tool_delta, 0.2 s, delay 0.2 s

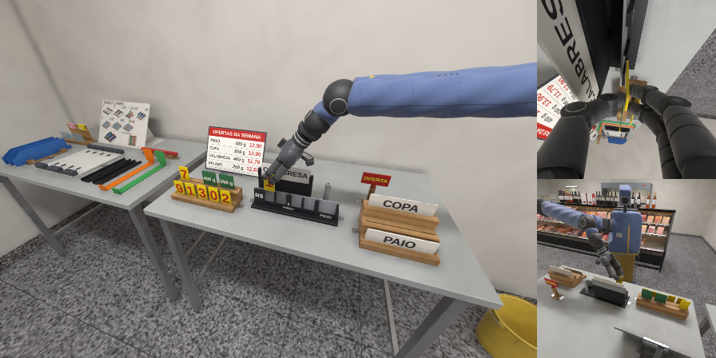R 4 396 659, -53 82 22, -29 7 -95, 0, tips 0 -11 176, 15 10 178, -15 10 178. Base. Head 2 32. Camera 1413, 0 53 85, 100 0 0

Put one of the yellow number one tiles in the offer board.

R504494506502500501500t500510496i500492497m500493497 B500500500
